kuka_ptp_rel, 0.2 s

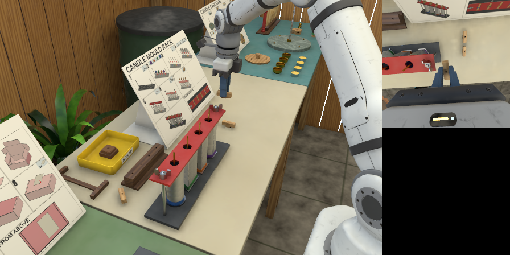R joints 38 40 82 0 57 -44, 549 -379 186, 0 0 -100, 11 -99 0, 14. Torso joints 545. Base. Camera 150 509 686, 42 -72 -55, -86 -51 1

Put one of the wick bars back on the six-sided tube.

PTP_REL {A1 -2.73, A2 -4.56, A3 4.54, A4 0.01, A5 0.02, A6 2.72}
GRIP(0.0)
